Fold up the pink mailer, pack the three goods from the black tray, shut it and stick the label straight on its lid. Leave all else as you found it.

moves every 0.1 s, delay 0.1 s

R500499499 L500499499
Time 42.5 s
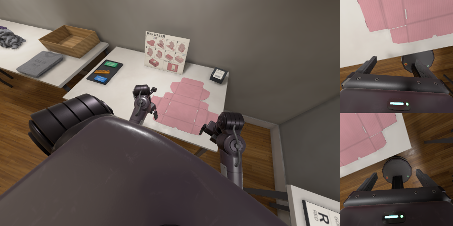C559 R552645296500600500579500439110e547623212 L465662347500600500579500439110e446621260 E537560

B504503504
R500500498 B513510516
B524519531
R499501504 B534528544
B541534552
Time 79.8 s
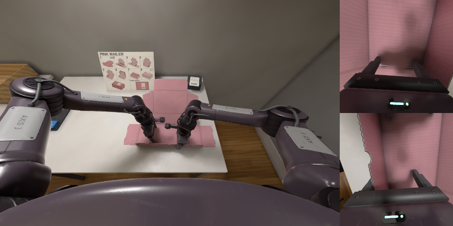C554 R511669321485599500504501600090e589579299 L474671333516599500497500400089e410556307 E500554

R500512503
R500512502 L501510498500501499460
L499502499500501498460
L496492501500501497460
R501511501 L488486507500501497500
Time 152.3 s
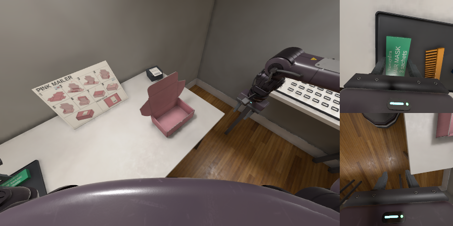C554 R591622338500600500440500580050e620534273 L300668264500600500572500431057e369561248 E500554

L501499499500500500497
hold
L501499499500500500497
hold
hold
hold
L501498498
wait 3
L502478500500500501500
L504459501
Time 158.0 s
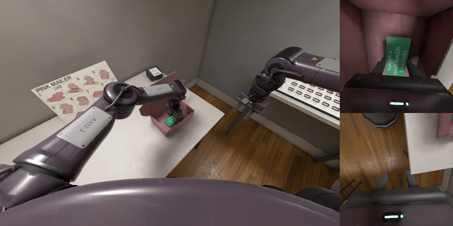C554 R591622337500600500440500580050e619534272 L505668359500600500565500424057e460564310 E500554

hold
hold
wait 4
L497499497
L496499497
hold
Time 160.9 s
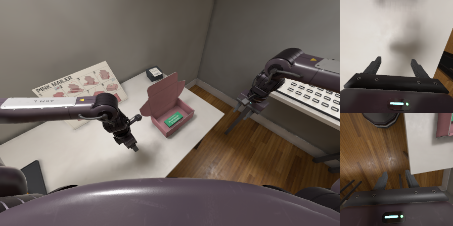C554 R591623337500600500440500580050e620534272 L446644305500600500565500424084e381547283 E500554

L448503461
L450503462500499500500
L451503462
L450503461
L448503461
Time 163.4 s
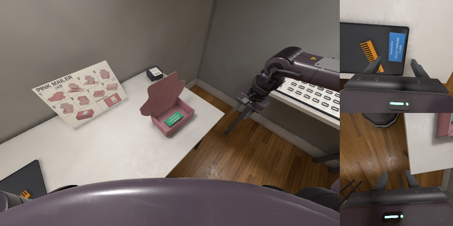C554 R591622338500600500440500580050e620533273 L340650227500600500567500425084e389540188 E500554

hold
hold
hold
L505514504500500500497
L508529508
L507531508
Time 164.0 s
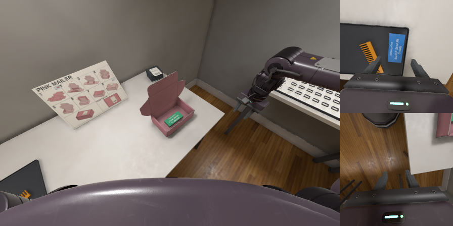C554 R591622338500600500440500580050e620533273 L342652228500600500567500425084e388541188 E500554

L504527505500500500497
L502523502
L501519499500500500497e495512505
L501511499
hold
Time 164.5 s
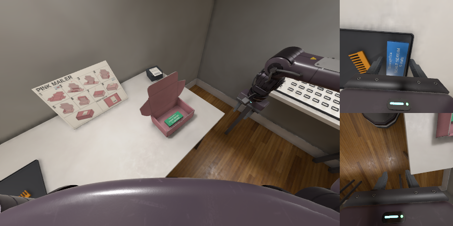C554 R591622338500600500440500580050e620533273 L344668231500600500567500426075e384549193 E500554

L501500499
L501499499500501500497
hold
L500500500500500500497
hold
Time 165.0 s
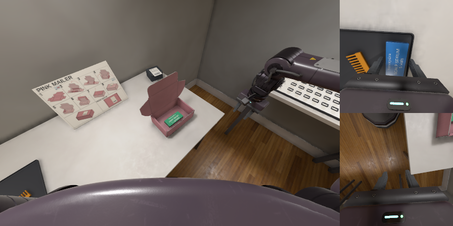C554 R591622338500600500440500580050e620533273 L344668231500600500566499425069e383549193 E500554

L501499499500500501497
hold
L500499499500500500497
hold
L500500500500500500497
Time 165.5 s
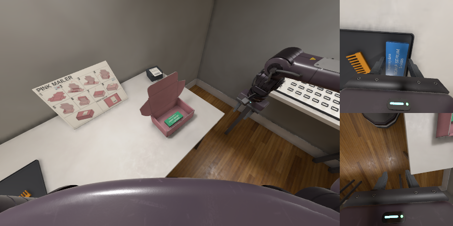C554 R591622338500600500440500580050e620533273 L344668231500600499566500425063e384549193 E500554

hold
L501499499501500500497
hold
L501500499500500500497
hold
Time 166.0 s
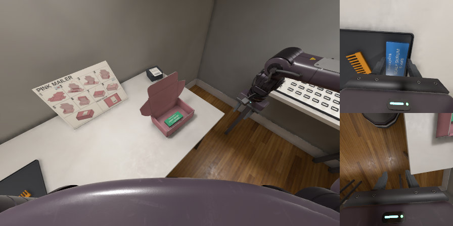C554 R591622338500600500440500580050e620533273 L344668231500600500566500425055e384549193 E500554

L501500499500500500497
hold
L500499499500500500497
hold
L500499499500500500497
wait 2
L502479500
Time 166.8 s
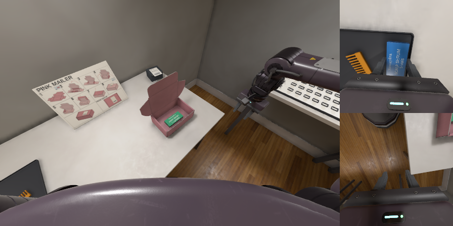C554 R591622338500600500440500580050e620533273 L344668231500600499566499425054e384549193 E500554

L503460501
L511458505e513483487
L520466513500500500497
L532477522
L542486530
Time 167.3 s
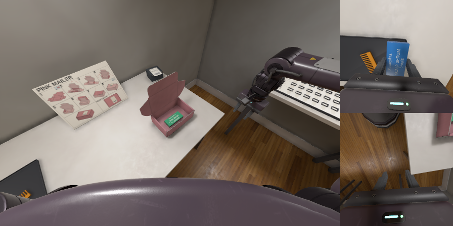C554 R591622338500600500440500580050e620533274 L352650237500600499566500425054e389541187 E500554

L549493536e498504501
L552496538e493507505
L554497539e486510514
L554497539e480511522
L554497539e476510529
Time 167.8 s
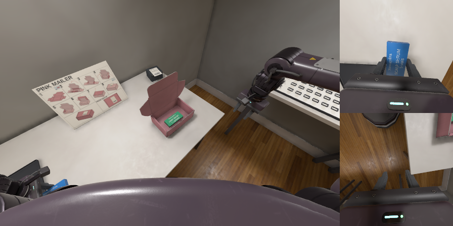C554 R591622338500600500440500580050e620533273 L380648258500600499566500425054e384544193 E500554

L554497538e471512542
L554496539e469513555
L553496539e471513567
L553497539
L554497539
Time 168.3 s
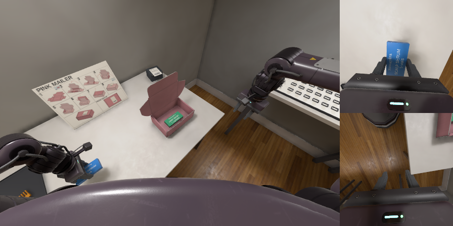C554 R591622338500600500440500580050e620533273 L407646277500600499566500425054e371550216 E500554

L555496539
L555496538
L555496539
L555496538e532499583
L555496538e540494575
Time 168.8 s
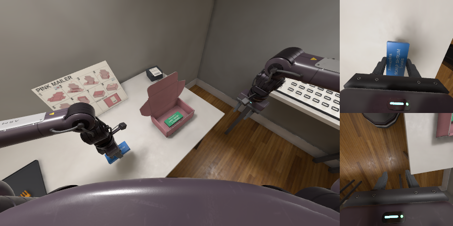C554 R591622337500600500440500580050e620533272 L440645301500600499566499425054e376552274 E500554

L554496539e546491566
L554496539e552487557
L552497539e554486548
L551497542
L549498543
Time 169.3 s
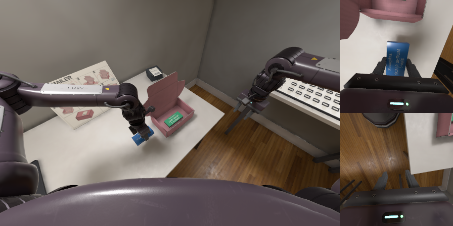C554 R591622337500600500440500580050e620533272 L468643323500600499566500425054e403547303 E500554

L547498544e557493526
L545498546e559492521
L545497548e559499516
L544500546e561505511
L538505540
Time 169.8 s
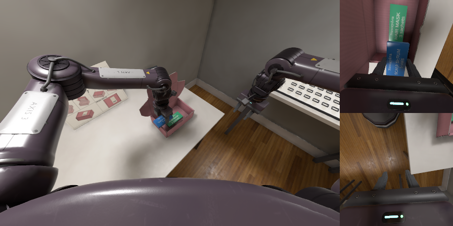C554 R591623337500600500440500580050e619534272 L492643346500600499566499425054e429546312 E500554

L531512533501501500500
L521520523
L511528513
L503531504
L499529500
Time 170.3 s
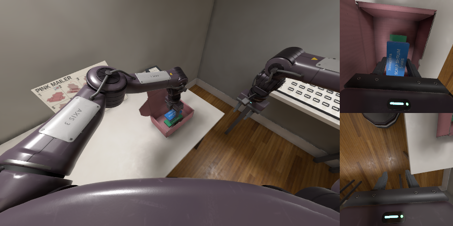C554 R591622337500600500440500580050e619533272 L505653360500600499566500424054e455553312 E500554

L497525498
L498519498501500500514
L498510498
hold
hold
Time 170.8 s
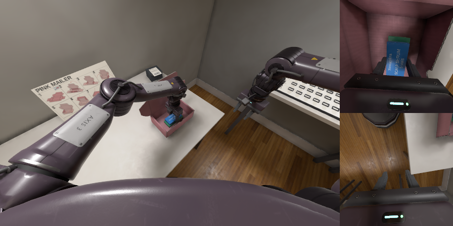C554 R591622337500600500440500580050e619533272 L505664360500600500565500424068e459561310 E500554

L499499498
hold
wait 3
L498499498
L496498498
L496498497
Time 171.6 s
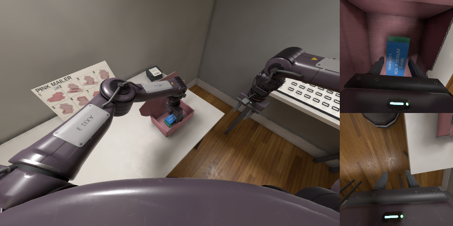C554 R591622337500600500440500580050e619533272 L505663360500600500565500424068e458561311 E500554

hold
hold
L499495499
L499477498
L497458496
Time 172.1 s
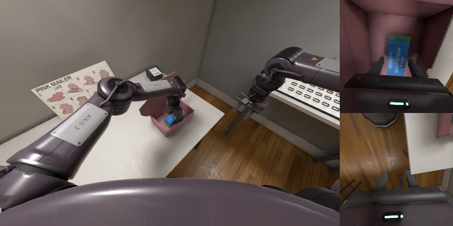C554 R591622337500600500440500580050e619533272 L505662360500600500565500424068e458561311 E500554

L490455491
L483464482499500500509
L473476471
L464487463e447488499
L458495456e443492494
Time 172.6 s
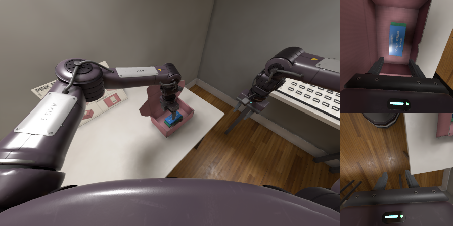C554 R591622337500600500440500580050e619533272 L494643349500600500566500424077e434547313 E500554

L454499452e443496488
L453500452e446498484
L452501454e449499480
L449500464500499500500e450496475
L443502473500498500500
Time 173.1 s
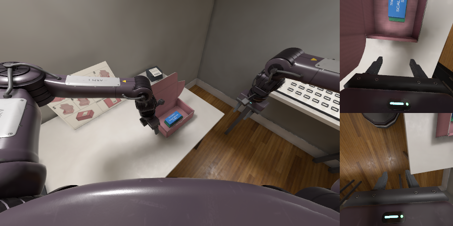C554 R591623337500600500440500580050e620533272 L471643327500600500566500425077e409546306 E500554

L440501486499497500500
L437502492499497500500
L437502491500497500500
L439501484500496500500
L441501474500496500500
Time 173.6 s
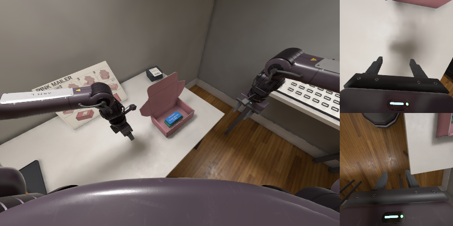C554 R591623337500600500440500580050e620533272 L435644319501600500571500429077e379547279 E500554

L443502466500496501500
L445503462500496501500
L446503461500496500500
L447503460499496500500
L447503460499496500500
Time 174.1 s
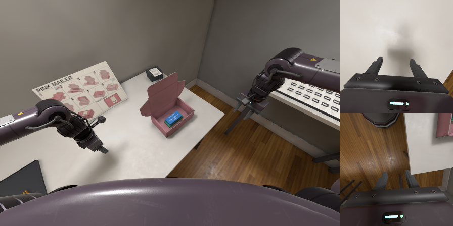C554 R591622337500600500440500580050e620533273 L405646299501600500575499434077e367552241 E500554

L447503460500496500500
L447503460500496501500e510500443
L447503459500496501500e512491451
L446502460500497501500e514490459
L446502460500497501500e514494466
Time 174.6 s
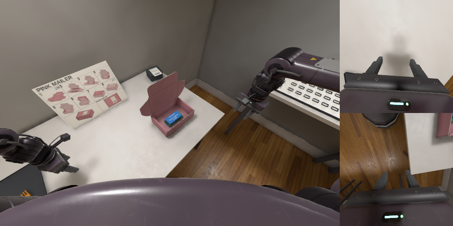C554 R591622338500600500440500580050e620533273 L375647278500600500580500440077e373550210 E500554

L447502461500496500500e513496473
L447503460500496500500e511496479
L447503460500496501500e508495487
L448503460500496501500e505495492
L447502460500496500500e501496498
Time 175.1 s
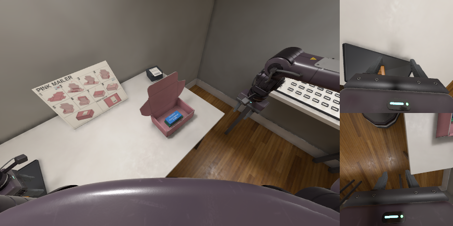C554 R591622338500600500440500580050e620533273 L345648257500600500584500446077e379547199 E500554

L447502461500496500500e497499505
L447503461500497501500e494498510
L447503460500497501500e491500516
L451501462500496501500e490503521
L470500477e493502514
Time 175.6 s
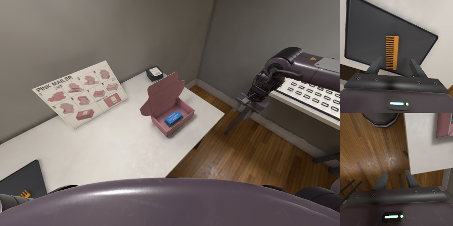C554 R591622338500600500440500580050e620533273 L317650236501600500588499452077e376547206 E500554

L491499492e498502504
hold
hold
L501499499
R500499499
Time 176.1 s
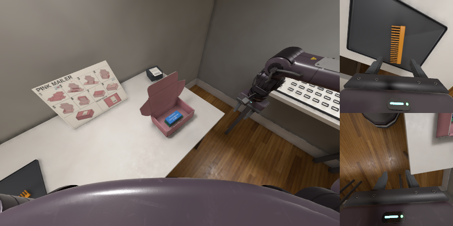C554 R591622338500600500440500580050e620533273 L314650234500600500588500452077e375547207 E500554

L501500499
L502500500
hold
L502499499
hold
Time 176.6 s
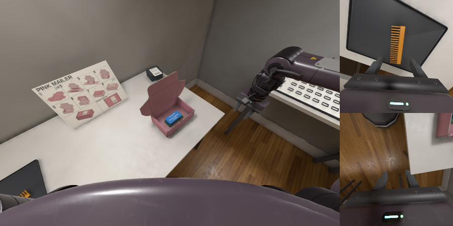C554 R591622338500600500440500580050e620533273 L314650234500600500588500452077e375547207 E500554

hold
L504516506500500500495
L508531512
L508533512
L505529507
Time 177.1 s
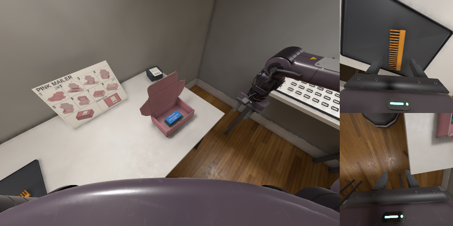C554 R591622338500600500440500580050e620533273 L317661238500600500588500452072e374551210 E500554

L503526503500500500495
L502521501
L501512499
hold
L501500498500500500495
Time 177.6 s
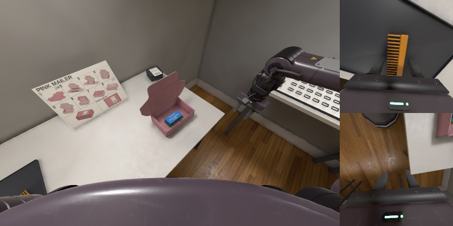C554 R591622338500600500440500580050e620533273 L317670239500600500588500452067e372555215 E500554

hold
L500500499500500500495
hold
L501500499500500500495
hold
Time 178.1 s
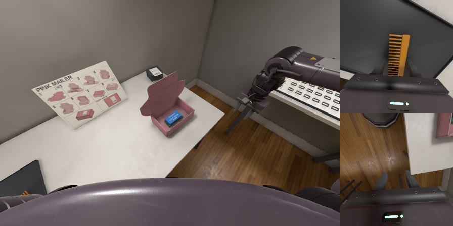C554 R591622338500600500440500580050e620533273 L317670239500600500588500452052e372555215 E500554

L501500499500500500495
hold
L500500499500500500495
hold
hold
L501500499500500500505
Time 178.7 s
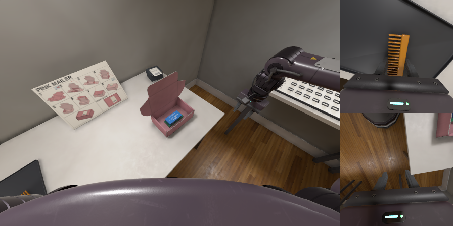C554 R591622338500600500440500580050e620533273 L317670239500600500588500452047e372555215 E500554

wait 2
L502480499
L504460501e506486481
Re500500501 L511456506e508485478
Re500503500 L521465513500501500500e508488482
L534476522499503500500e508492483
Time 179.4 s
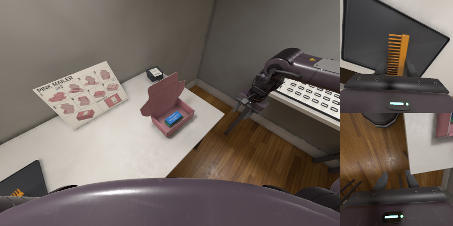C554 R592622338500600500440500580050e620533273 L321657241500600500588500452047e375550208 E500554

L545484531500503499500e508496487
L551491536500503499500e504500491
Re499499501 L554495537500504500500e502503497
L556495539500504500500e498503503
L557496539500504499500e493504510
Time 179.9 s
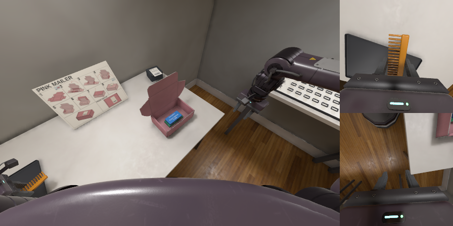C554 R591622338500600500440500580050e620533273 L349650261500600499584500446047e378549202 E500554

L556495539501504499500e491504516
L556496538500504499500e488505523
L556496538500504500500e486506531
L556495539500504500500
L556495539500504499500
